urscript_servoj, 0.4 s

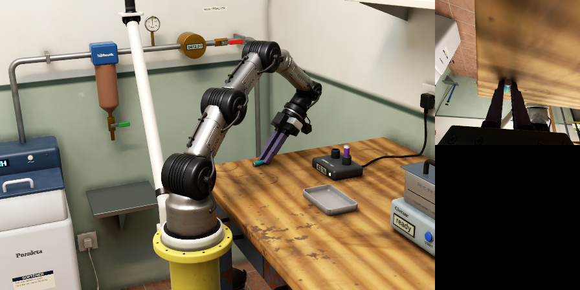R joints -35 49 5 69 14 97 -162, 302 287 15, -66 -17 -73, 24 -97 0, 13. Camera -290 -1074 559, 30 90 -32, 94 -33 -4
servoj([-0.6179, 0.8603, 0.0865, 1.2082, 0.2524, 1.7012, -2.8298])
rq_move(214)

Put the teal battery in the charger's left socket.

servoj([-0.6216, 0.8230, 0.0849, 1.2286, 0.2458, 1.6882, -2.8234])
rq_move(255)
